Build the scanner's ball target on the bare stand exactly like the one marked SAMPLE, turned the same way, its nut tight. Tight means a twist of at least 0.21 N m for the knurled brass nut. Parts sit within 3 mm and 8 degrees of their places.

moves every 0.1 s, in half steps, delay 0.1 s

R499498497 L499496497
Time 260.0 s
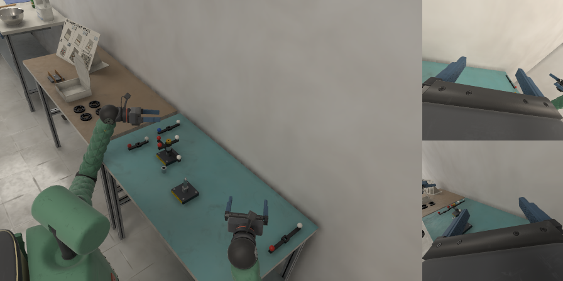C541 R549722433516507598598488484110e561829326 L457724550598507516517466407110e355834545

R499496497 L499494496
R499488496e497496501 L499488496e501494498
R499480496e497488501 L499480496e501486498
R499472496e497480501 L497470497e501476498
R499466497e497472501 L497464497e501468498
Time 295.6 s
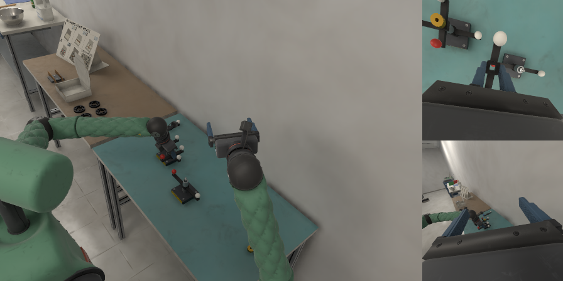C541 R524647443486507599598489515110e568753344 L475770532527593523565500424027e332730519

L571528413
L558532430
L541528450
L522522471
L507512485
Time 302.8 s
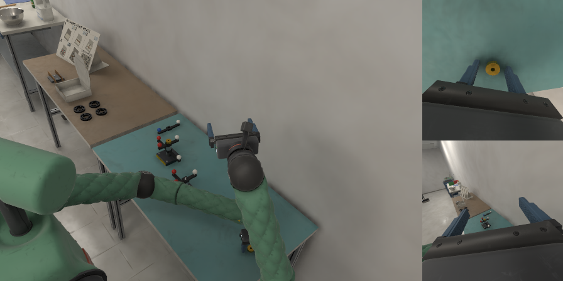C541 R525647442486507599598489515110e568753345 L566812440500600500598500522056e445762479

L496496501500500500460
L496496499500500500460
hold
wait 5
L496474501
L492450506500498500500
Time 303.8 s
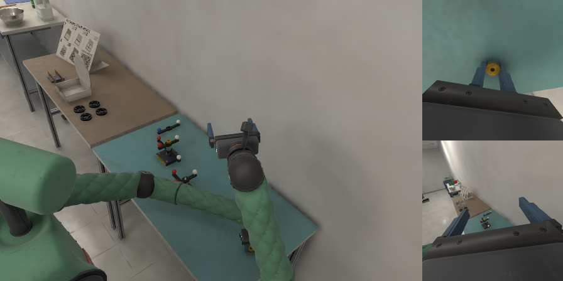C541 R525647442486507599598489515110e568753345 L565812440500600500598500522028e445762479

L479434519500492500500
L462434534500488500500
L440442557500480500500
L423454572500474500500
L410464585499470502500
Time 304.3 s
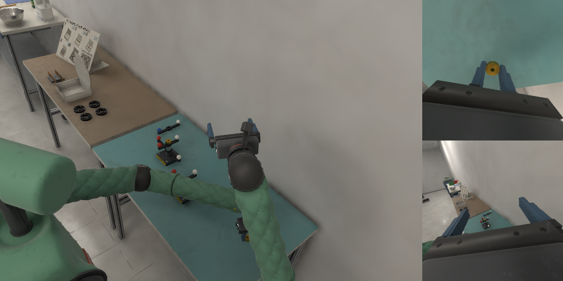C541 R525647442486507599598489515110e568753345 L559798447500600501595499530028e439759487

L405466588499470502500
L402468591499468502500
L405470590500468500500
L404470593500466500500
L402470591500468500500
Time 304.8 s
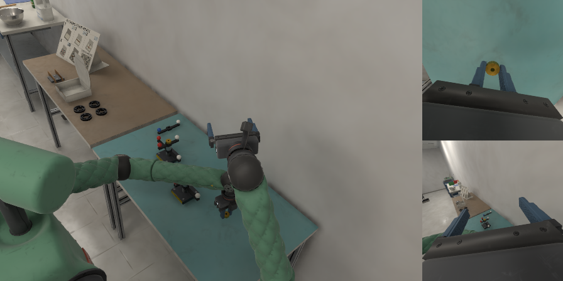C541 R525647442486507599598489515110e568753345 L535790469500600500583500555028e415759501

L399470594499466502500
L404470593499468502500
L404468593500468500500
L405470590500468500500
L407472588500468500500
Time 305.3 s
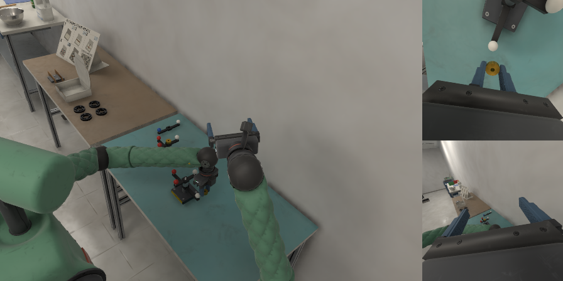C541 R524647442486507599598489515110e568753345 L511783493500600500564500577028e389757510

L417478579499472502500
L433488561499478502500
L450496545500482500500
L474504523
L489506509502496501500
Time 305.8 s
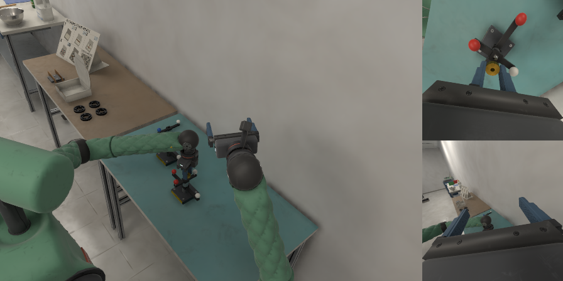C541 R524647443486507599598489515110e568753345 L492779512500600500545500589028e369753514

hold
hold
L499498496
hold
hold
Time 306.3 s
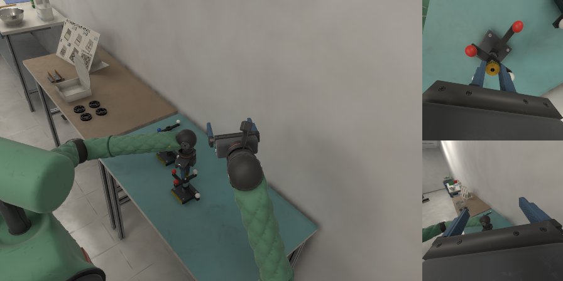C541 R524647443486507599598489515110e568753345 L490780514500600500543500590028e367753514

hold
L501496496
L504496495
hold
hold
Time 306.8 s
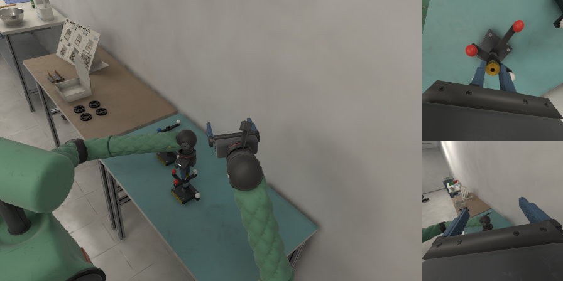C541 R524647443486507599598489515110e568753345 L491780513500600500543500590028e367754514

hold
L499498497
L499502497
L501506498
L501508498
L501508498
L499506497
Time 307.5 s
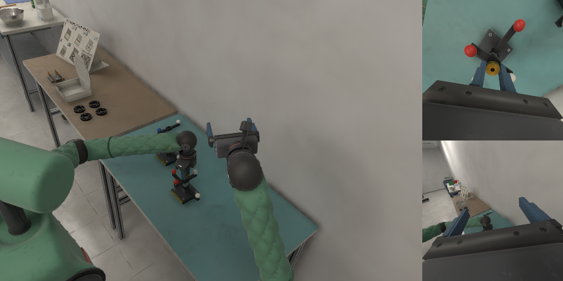C541 R524647443486507599598489515110e568753345 L491782513500600500543500590028e367754514

L499504497
L501502498
hold
L499498496
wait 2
L499498496500548500500
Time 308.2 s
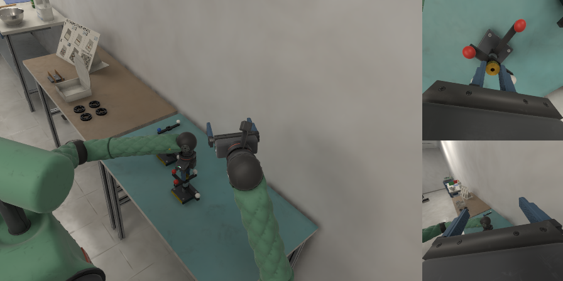C541 R524647443486507599598489515110e568753345 L491784513500600500543500590028e367755514

L499498496500596500500
L499498496500620500500
L499498496500618500500
L499498496499616502500
L499498496499616502500
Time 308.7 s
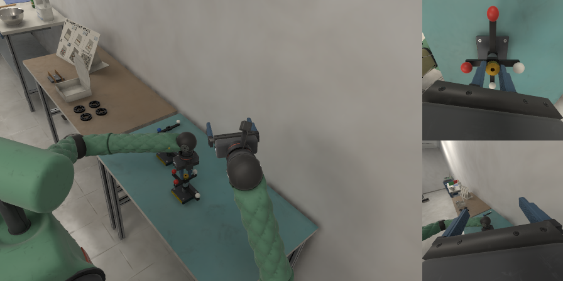C541 R524647443486507599598489515110e568753345 L491784513501600500593499537028e365748517

L499498496500618500500
L499498496500616500500
L499498496500618500500
L499498496500620500500
L499498496500616500500
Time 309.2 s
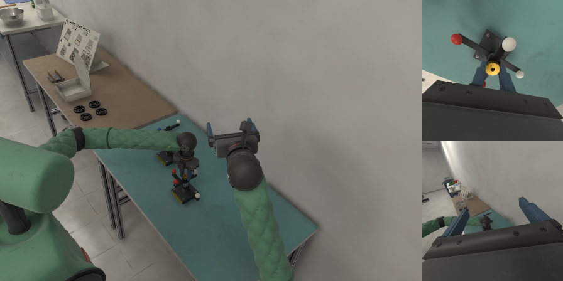C541 R524647443486507599598489515110e568753345 L491784513500600500579500438028e365740521

L499498496500616500500
L499498496500618500500
L499498496500620500500
L499498496500618500500
L499498496500618500500
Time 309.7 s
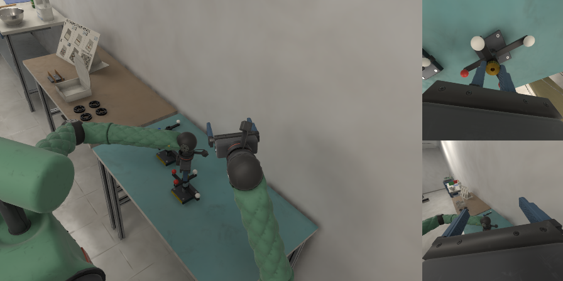C541 R524647443486507599598489515110e568753345 L491784513500600500488500401028e364733523

L499498496500616500500
L499498496500616500500
L499498496500618500500
L499498497500618500500
L499498497500618500500
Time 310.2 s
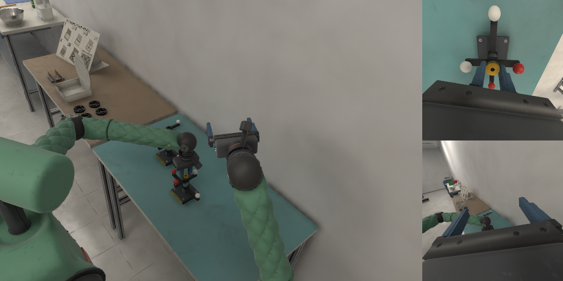C541 R524647443486507599598489515110e568753345 L491784513500600500408500460028e364728525

L499498497500618500500
L499498497500618500500
L499498496500616500500
L499498496500612500500
L499498496500574500500
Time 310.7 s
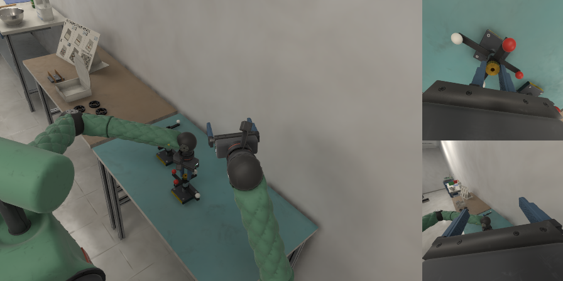C541 R524647443486507599598489515110e568753345 L491784513500600500420500560028e365723526

L499498496500532500500
hold
hold
L499498496500500500515
L499498496500500500511
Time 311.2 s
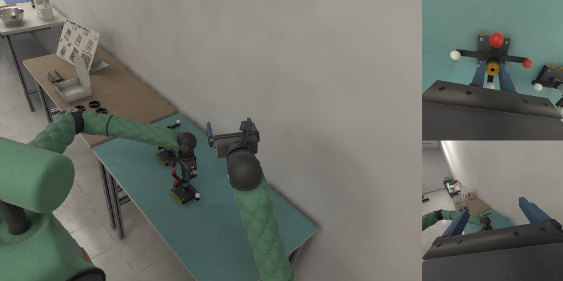C541 R524647443486507599598489515110e568753345 L491784513500600500444500583028e365721527

hold
L501498498
L501496498500494500500
L501496498500458500500
L499496497500414500500
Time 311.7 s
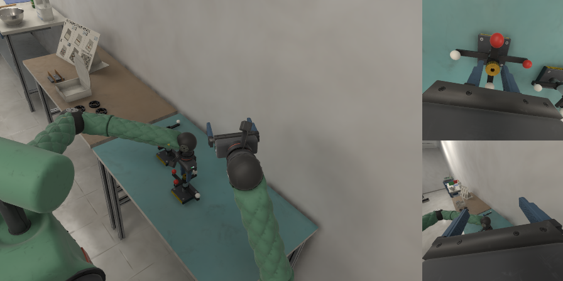C541 R524647443486507599598489515110e568753345 L491784513500600500441500581039e365722527

L499498497500388500500
L501496496500384500500
L501496496500384500500
L499498497500384500500e510518495
L499498497502382501500
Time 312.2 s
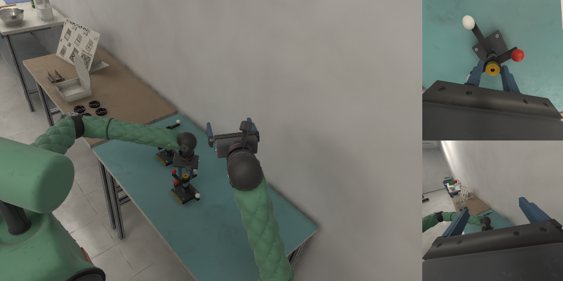C541 R524647443486507599598489515110e568753345 L491784513500600500400500496039e364726525

L501496498502382501500
L501496496500382500500
L499496497500382500500
L499498497500382500500
L501498498500384500500
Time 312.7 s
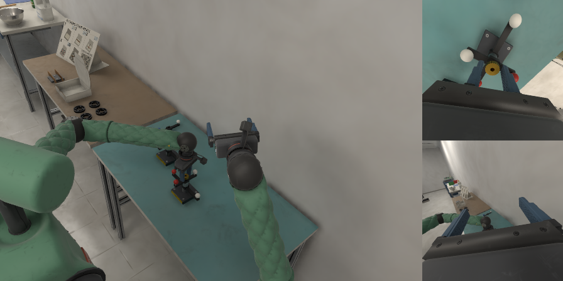C541 R524647443486507599598489515110e568753345 L491784513500600500453500412039e364731524

L499498497500382500500
L499496496502382501500
L501496496502384501500
L501498496500382500500
L501498498500382500500
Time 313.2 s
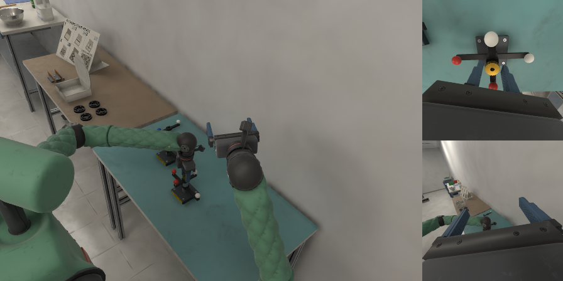C541 R524647443486507599598489515110e568753345 L491784513500600500561500421039e365739521

L499498497500384500500
L499496497502384501500
L499496497502384501500
L499496496500384500500
L499498496500382500500
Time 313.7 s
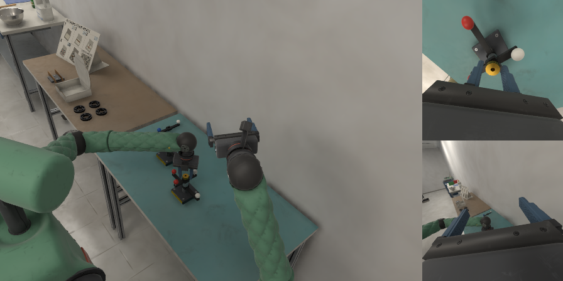C541 R524647443486507599598489515110e568753345 L491784513500600500600500502039e365745518

L501498498500382500500
L501496498500382500500
L501498498500382500500
L499498497500416500500
hold
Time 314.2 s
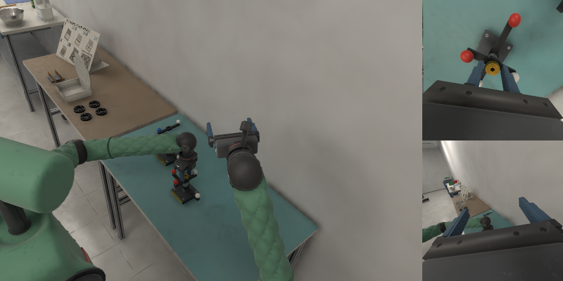C541 R524647443486507599598489515110e568753345 L491784513501600500550500587039e366754514

hold
L499496496500500500500
hold
hold
L501498498502500501461
hold
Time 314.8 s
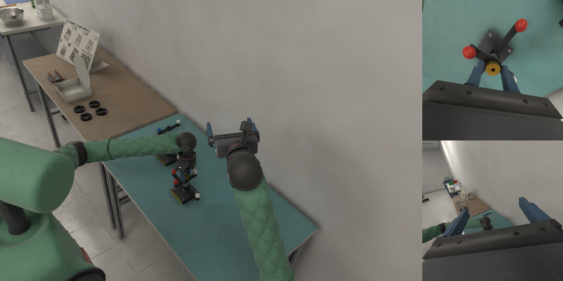C541 R524647443486507599598489515110e568753345 L491784513501600500543500590039e367756513

hold
L499496497
L499496497500504500500
L499496497500540500500
L499496497500586500500
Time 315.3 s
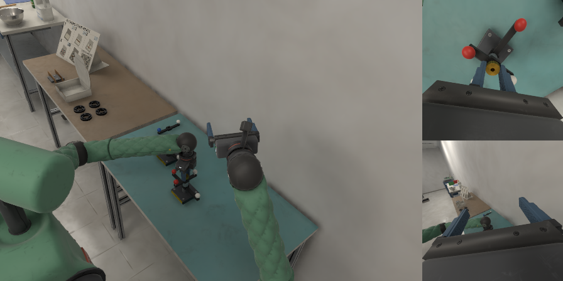C541 R524647443486507599598489515110e568753345 L491784513500600500546500589028e367756513

L499496497500614500500
L499496497500618500500
L499496497500618500500
L499496497502616501500
L499496497502616501500
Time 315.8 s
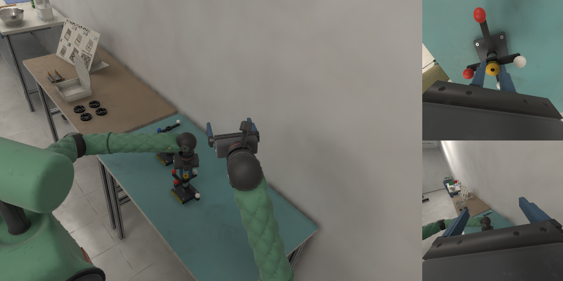C541 R524647443486507599598489515110e568753345 L491784513500600500599500512028e365748517

L499496497500618500500
L499496497500618500500
L499496497502618501500
L501496498500616500500
L501496498500616500500
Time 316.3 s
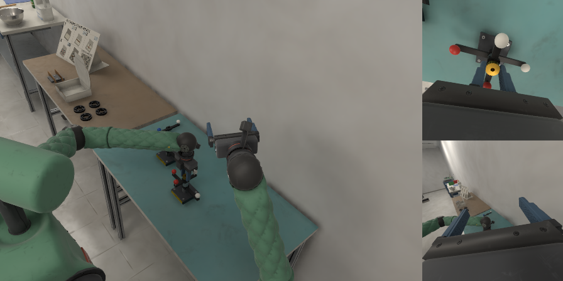C541 R524647443486507599598489515110e568753345 L491784513500600500560500420028e365740521

L501496498500618500500
L501496496500616500500
L501496496501616498500
L501496496501616498500
L499496496500618500500
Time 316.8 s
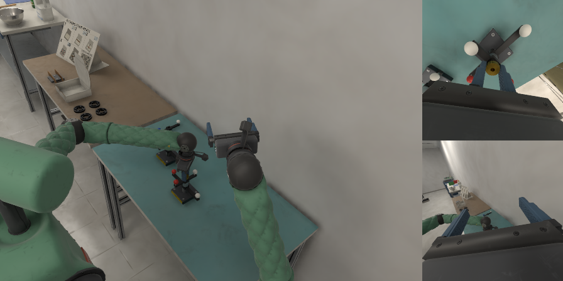C541 R524647443486507599598489515110e568753345 L491784513500600500462500408028e364733523

L499496496500618500500
L499496496500618500500
L499496496500618500500
L499496496500616500500
L499496496500618500500
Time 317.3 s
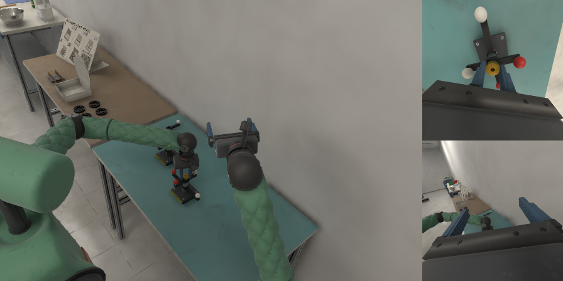C541 R524647443486507599598489515110e568753345 L491785514500600500401500487028e365727525

L499496496500616500500
L499496496500618500500
L499496496500614500500e513480506
L499496496500584500500
L499496496500540500500
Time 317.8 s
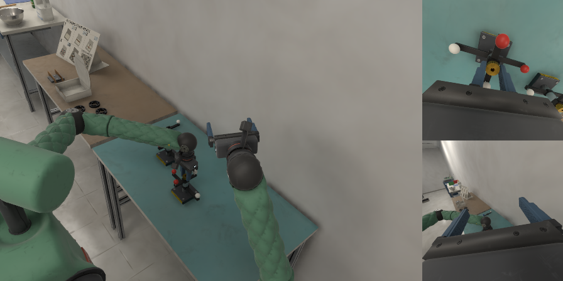C541 R524647443486507599598489515110e568753345 L491785514500600500436500577028e365722526

hold
hold
L499496496500500500514
L499496496500500500511
hold
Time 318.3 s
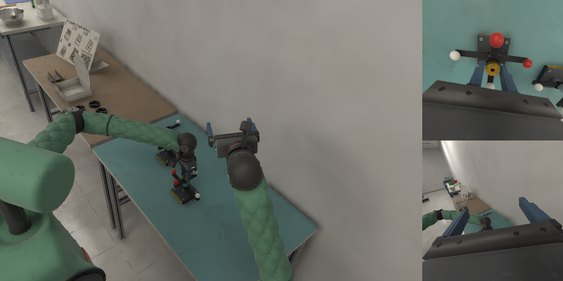C541 R524647443486507599598489515110e569753345 L491785513500600500444500583042e365721527

hold
L501496498500498500500
L501496498500466500500
L499496497500422500500
L499498497500392500500
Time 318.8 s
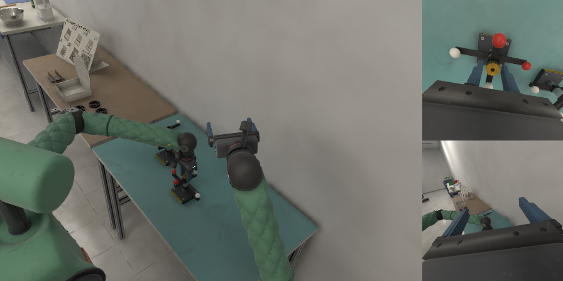C541 R524647443486507599598489515110e568753345 L491784513500600500432500573039e365721527

L499498497500384500500
L501496496500384500500
L499496496500382500500
L499498497500382500500
L499498497500382500500
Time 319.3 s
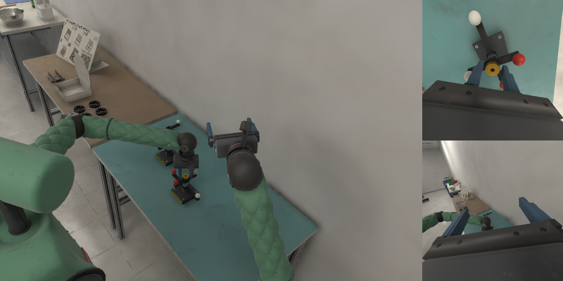C541 R524647443486507599598489515110e568753345 L491784513500600500402500479039e365726525

L501498498500386500500
L501496498502386501500
L499496497502384501500
L499498496500384500500
L499498496500384500500
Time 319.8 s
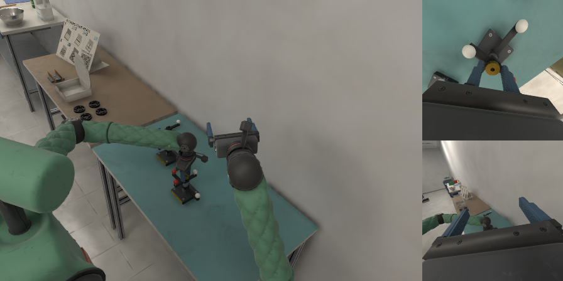C541 R524647443486507599598489515110e568753345 L491784513500600500468500405039e364732524

L501496496500384500500
L501496496500382500500
L499498497502384501500e514526490
L499498497502382501500
L499496497500384500500
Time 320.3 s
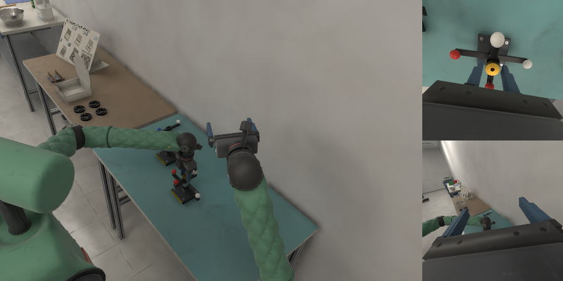C541 R524647443486507599598489515110e568753345 L491785513500600500573500432039e365740521

L501496498500384500500
L501498498500384500500
L501498496500382500500
L499498496500382500500
L499496497502386501500
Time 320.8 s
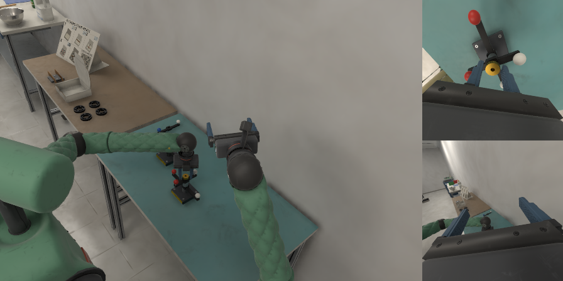C541 R524647443486507599598489515110e568753345 L491784513501600500598500519039e365746518

L499496497499384502500
L501496496500382500500
L501498498500410500500
L499498497500454500500
hold
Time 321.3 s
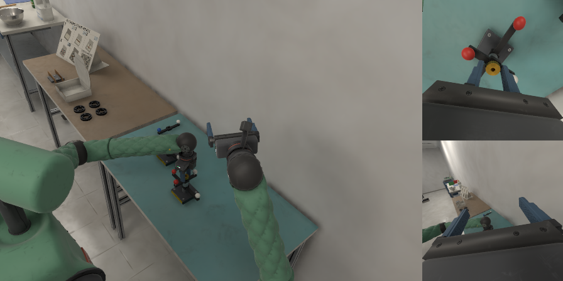C541 R524647443486507599598489515110e568753345 L491784513500600500545500589039e367755513

hold
L499498496502500501461
hold
L499498497500500500500
hold
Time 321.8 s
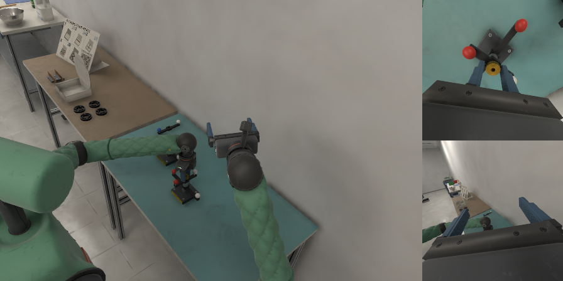C541 R524647443486507599598489515110e568753345 L491785513500600500543499590029e367756513

L499496497
L499496496500530500500
L499496496500578500500
L499496496500610500500
L499496497500618500500
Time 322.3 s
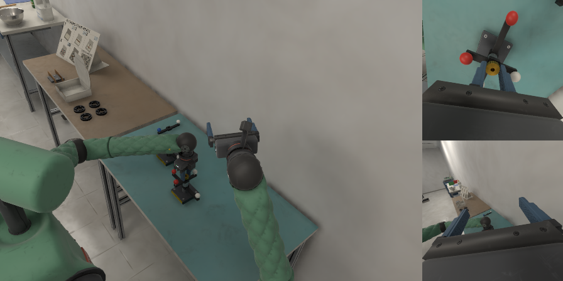C541 R524647443486507599598489515110e568753345 L491785513500600500571500570028e366753514

L499496497500618500500
L499496497500618500500
L499496497500616500500
L499496497502618501500
L499496497502616501500
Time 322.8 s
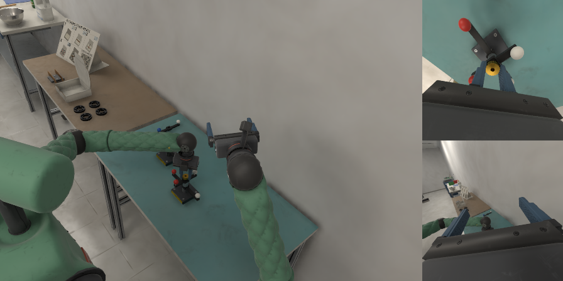C541 R524647443486507599598489515110e568753345 L491785513500600500597500474028e365744519

L499496497500618500500
L499496496500616500500
L499496496500616500500
L499496496500620500500
L499496496500618500500
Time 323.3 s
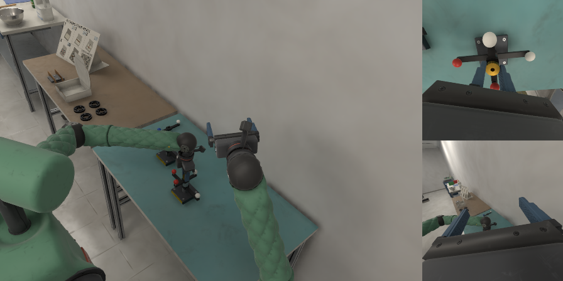C541 R524647443486507599598489515110e568753345 L491785513500600500526500404028e364737522

L499496496500616500500
L499496496500616500500
L499496496500616500500
L499496496500618500500
L499496496500618500500
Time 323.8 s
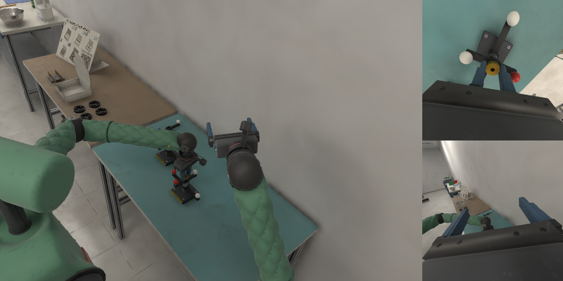C541 R524647443486507599598489515110e568753345 L491785513500600500431500428028e364731524

L499496496500618500500
L499496496500618500500
L499496496500618500500
L499496496500618500500e513480506
L499496496500616500500
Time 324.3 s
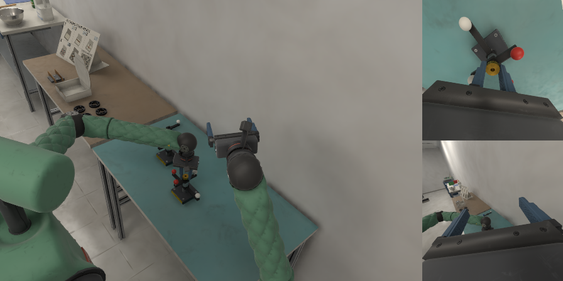C541 R524647443486507599598489515110e568753345 L491785513500600500403500524028e365725526

L499496496500618500500
L499496496500592500500
L499496496500548500500
hold
hold
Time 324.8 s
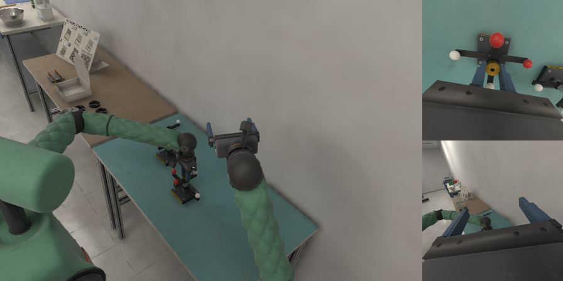C541 R524647443486507599598489515110e568753345 L491785513500600500444500583028e365721527

hold
L499496496500498500514
L499496496500498500511
hold
hold
L501496498500476500500
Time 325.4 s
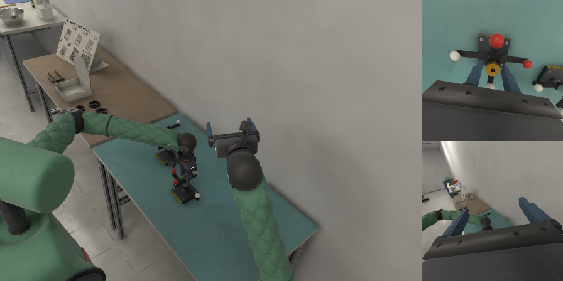C541 R524647443486507599598489515110e568753345 L490785513500600500444500583042e365721527

L501498498500432500500
L501498498500398500500
L499498497500384500500
L499496497500382500500
L499496496500382500500
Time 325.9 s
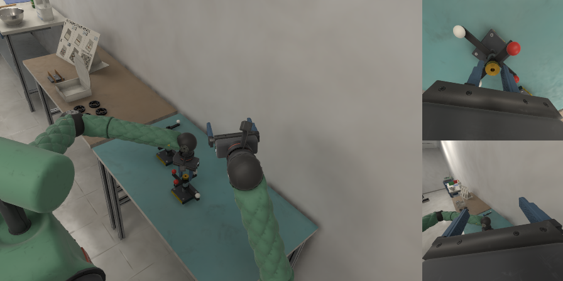C541 R524647443486507599598489515110e568753345 L491785513500600500403500525039e365724526

L499496496500382500500
L501496498500386500500e512518495
L501498498500384500500
L501498498502384501500
L499498496502382501500
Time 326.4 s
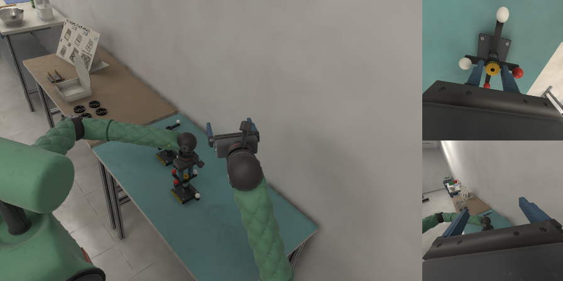C541 R524647443486507599598489515110e568753345 L491785513500600499429500429039e364729525

L499496496500382500500
L499496497500382500500
L499496497500382500500
L501498498500382500500
L501498496500382500500
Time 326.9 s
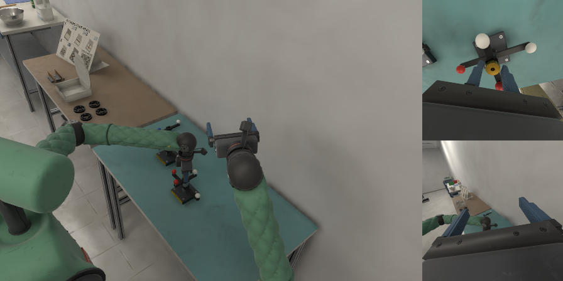C541 R524647443486507599598489515110e568753345 L490785513500600500526499403039e364735523

L501498496502384501500
L499496497502384501500
L499498497500384500500
L499496497500384500500
L501496496500382500500
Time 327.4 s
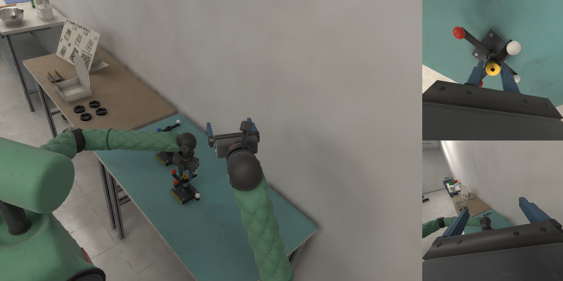C541 R524647443486507599598489515110e568753345 L491785513500600500596500473039e364742520

L501496496500384500500
L499498497499384502500
L499498497499380502500
L499498497500382500500
L501498496502400501500
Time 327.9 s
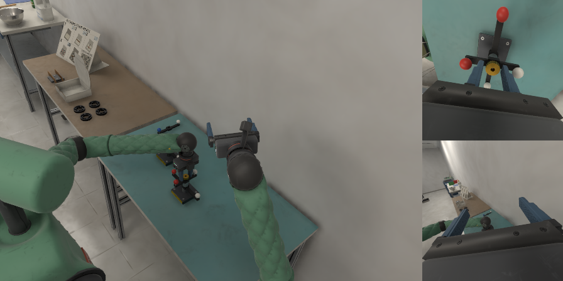C541 R524647443486507599598489515110e568753345 L491785513500600499572500570039e366751516

L499496497502444501500
hold
hold
hold
L501498498500500500461
hold
